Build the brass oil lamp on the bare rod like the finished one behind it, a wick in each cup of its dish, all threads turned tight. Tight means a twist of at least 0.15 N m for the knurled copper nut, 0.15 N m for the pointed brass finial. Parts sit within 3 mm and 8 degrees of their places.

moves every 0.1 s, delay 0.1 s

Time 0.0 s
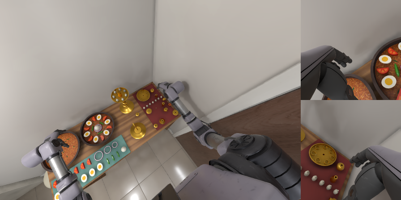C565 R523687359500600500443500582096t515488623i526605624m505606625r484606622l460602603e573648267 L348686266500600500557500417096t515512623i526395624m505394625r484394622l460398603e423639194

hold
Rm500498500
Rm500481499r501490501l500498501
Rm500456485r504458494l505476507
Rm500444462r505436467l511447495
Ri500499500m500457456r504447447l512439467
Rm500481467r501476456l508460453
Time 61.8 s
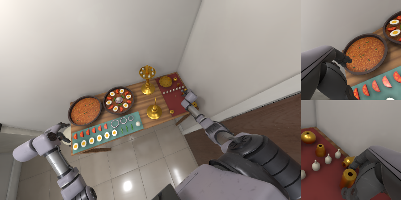C565 R585721370474594522571503571014t515525624i522565626m505543574r489540566l473537560e592644267 L366670270507600496547493412096t515512623i526395624m505394625r484394622l460398603e429640196

Rt501508498i499491497r500500499l500500499
Rt502516496i499481494m500500497r500500497l500500497
Rt503523492i498474489
R500499500i498476490m500500497r500500497
R500496500t504524492i498476490m500500497r500500497l500500498
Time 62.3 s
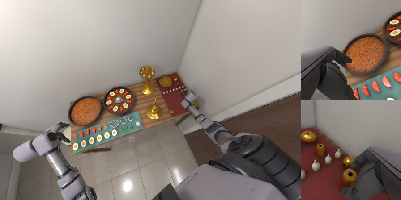C565 R585721370474594522571503571010t513528624i522563625m505543571r489540563l473537557e592644267 L366670270507600496547493412096t515512623i526395624m505394625r484394622l460398603e429640196

R500486500m500500497l500500498
R497475500500499500500m500500497r500500497l500500498
R487466495500496500500m500500497r500501497l500500498
R475460489500492500500
R464455483500489501500t507524492m500500497r500501498l500501498
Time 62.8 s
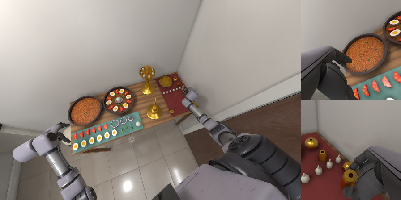C565 R581709368474594521568503574010t512528624i522562625m505544567r488541559l473537554e600642263 L366670270507600496547493412096t515512623i526395624m505394625r484394622l460398603e429640196

R458453481500486501500
R455452480500482500500m500501497r500501498l500501498
R453452479500478500500
R453454479499474500500
R453453479499470501500t507524492r500501499l500501499
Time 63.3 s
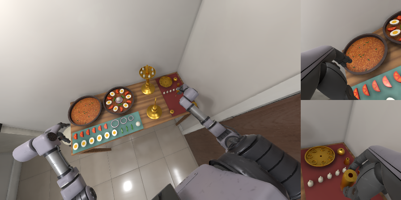C565 R557684357469594512541502591010t512528624i522562625m505545563r488542556l473539552e605641258 L366670270507600496547493412096t515512623i526395624m505394625r484394622l460398603e429640196

R452453479500466501500
R452454478500463501500
R454456479499461501500
R456457480499459500500
R459459481500459501500
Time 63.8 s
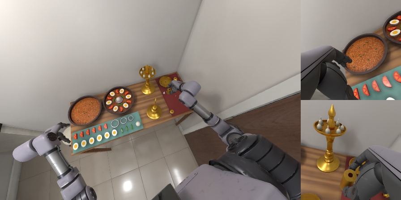C565 R534662345468594492484503599011t513528624i522562625m505545563r488543555l472539551e607638264 L366670270506600496547493412096t515512623i526395624m505394625r484394622l460398603e429640196

R461462483500461501500
R470470487499470501500
R479479491499480501500
R490490496500490501500
R497496500
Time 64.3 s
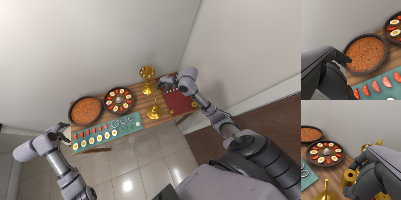C565 R517645336478594475430503571011t513528624i522562625m505545563r488543555l472540551e597637280 L366670270506600496547493412096t515512623i526395624m505394625r484394622l460398603e429640196

Rt507525491l500501500
hold
R498499499
R492500491
R486500483
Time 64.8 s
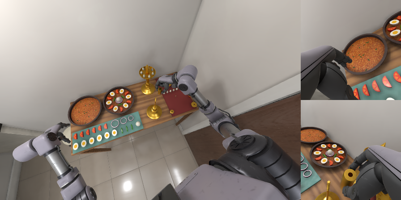C565 R517645336478594474429503571010t514528624i522563625m505545563r488543555l472540551e596637280 L366670270507600496547493412096t515512623i526395624m505394625r484394622l460398603e429640196

R484500481
R487499485
R493500492
R498501498
R500504500
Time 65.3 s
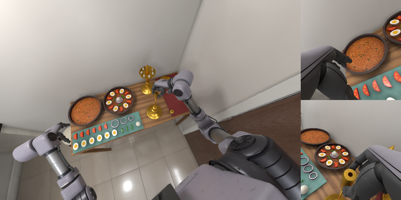C565 R510645328478594475429502571010t514528624i522563625m505545563r488543555l472540551e583645272 L366670270506600496547493412096t515512623i526395624m505394625r484394622l460398603e429640196

R500507500
R500505500
hold
hold
R500508500
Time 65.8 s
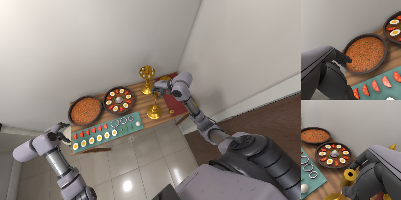C565 R510647328478594475429503571011t514528624i522563625m505545563r488543555l472540551e582646271 L366670270507600496547493412096t515512623i526395624m505394625r484394622l460398603e429640196

R500518500
R499524500
R500523501500500500500
R500519500t506524492
R500513500
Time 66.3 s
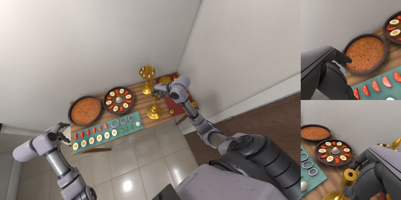C565 R510656328478594474429503571011t515528624i522563625m505545563r488543555l472540551e582647265 L366670270507600496547493412096t515512623i526395624m505394625r484394622l460398603e429640196

R500506500
hold
hold
hold
R500499500
R500498500
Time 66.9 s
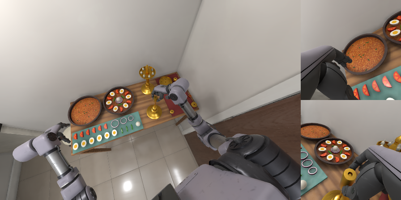C565 R510660328478594474429503571011t515528624i522563625m505545563r488543555l472540551e582648264 L366670270507600496547493412096t515512623i526395624m505394625r484394622l460398603e429640196

R500500500
R500502500
hold
hold
R501500500
R501499500
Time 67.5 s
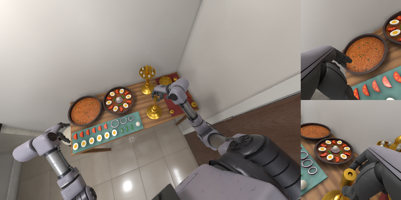C565 R510660328478594474429503571011t515528624i522563625m505545563r488543555l472540551e582648264 L366670270507600496547493412096t515512623i526395624m505394625r484394622l460398603e429640196

R501499499
hold
hold
R500499501
hold
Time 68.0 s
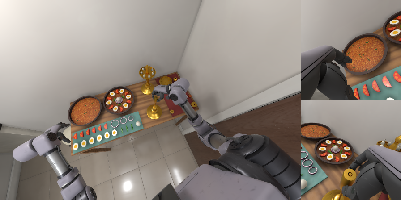C565 R510660327478594474429503571011t515528624i522563625m505545563r488543555l472540551e582648263 L366670270507600496547493412096t515512623i526395624m505394625r484394622l460398603e429640196

R499499502t504524492
hold
R499500500
hold
R499499499
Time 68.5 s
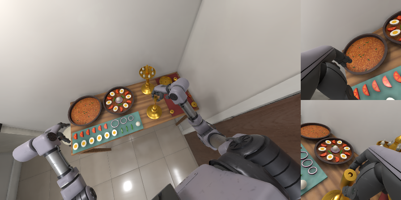C565 R510660328478594474429503571011t514528624i522563625m505545563r488543555l472540551e582648264 L366670270507600496547493412096t515512623i526395624m505394625r484394622l460398603e429640196

hold
R500499499
R501500500
R501501501
R500501501
